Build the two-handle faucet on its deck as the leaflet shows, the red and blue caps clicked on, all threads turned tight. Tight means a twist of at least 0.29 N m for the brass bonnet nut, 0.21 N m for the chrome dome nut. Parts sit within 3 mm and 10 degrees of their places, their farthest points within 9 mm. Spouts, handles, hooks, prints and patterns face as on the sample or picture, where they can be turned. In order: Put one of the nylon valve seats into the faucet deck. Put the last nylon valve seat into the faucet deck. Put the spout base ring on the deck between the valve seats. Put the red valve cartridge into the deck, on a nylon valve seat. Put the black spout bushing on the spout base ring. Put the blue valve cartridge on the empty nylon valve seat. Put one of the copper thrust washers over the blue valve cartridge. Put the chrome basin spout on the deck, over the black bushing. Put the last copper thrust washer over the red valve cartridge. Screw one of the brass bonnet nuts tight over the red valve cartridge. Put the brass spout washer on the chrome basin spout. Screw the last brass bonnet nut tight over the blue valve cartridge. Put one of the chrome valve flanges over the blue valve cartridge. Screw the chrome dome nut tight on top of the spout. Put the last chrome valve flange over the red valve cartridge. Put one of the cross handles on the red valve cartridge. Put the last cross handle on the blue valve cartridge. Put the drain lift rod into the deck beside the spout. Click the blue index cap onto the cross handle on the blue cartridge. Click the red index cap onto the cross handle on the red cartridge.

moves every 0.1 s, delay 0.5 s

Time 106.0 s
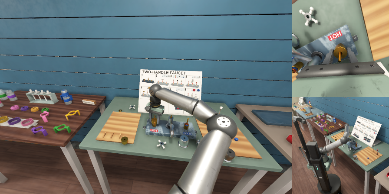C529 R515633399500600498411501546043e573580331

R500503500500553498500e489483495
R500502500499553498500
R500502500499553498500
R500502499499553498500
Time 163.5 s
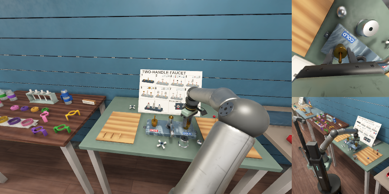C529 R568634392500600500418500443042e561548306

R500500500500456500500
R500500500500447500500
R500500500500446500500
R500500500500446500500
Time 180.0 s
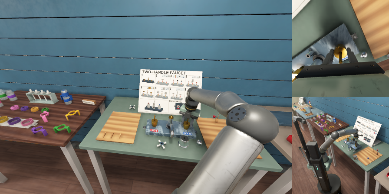C529 R568634392500600500576500435042e567552305

R500500500499555500500e501501500
R500500500499554500500
R500500500499550500500e492496503
R500500500499532500500
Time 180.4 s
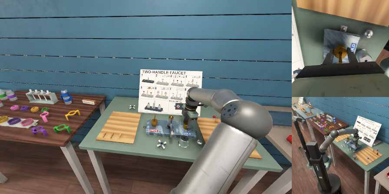C529 R568634392500600500494500400042e563549306

hold
hold
hold
R500500500499500501510
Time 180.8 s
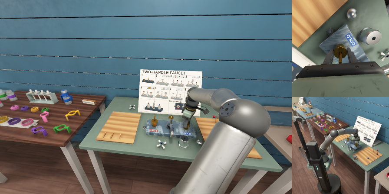C529 R568635392500600500424500435042e561548306

R500500500499500501509
hold
R499500500500500500500
R499500500500488500500
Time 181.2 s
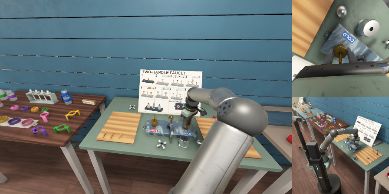C529 R568635392500600500418500443042e560547306

R500500500500466500500
R501500500500451500500
R500500500500446500500
R500500500501446500500
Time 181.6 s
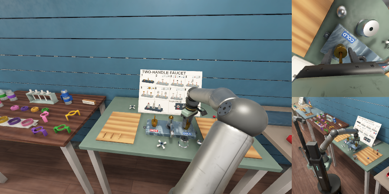C529 R568635392499600500418499443051e560548306

R500500500501447500500
R500500499500446500500
R500501500500446500500
R501501500500446500500
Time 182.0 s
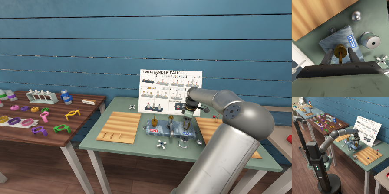C529 R568634392499600500469499405051e566551305

R500500500500446500500
R500500500500459500500
R500500500500480500500
hold
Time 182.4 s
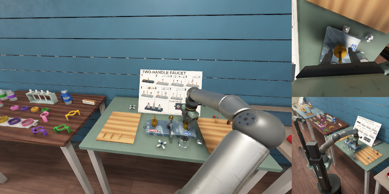C529 R568635392500600500548500412051e574557303

hold
R500500500500501500460
R500500500500501500460
R500500500500500500460
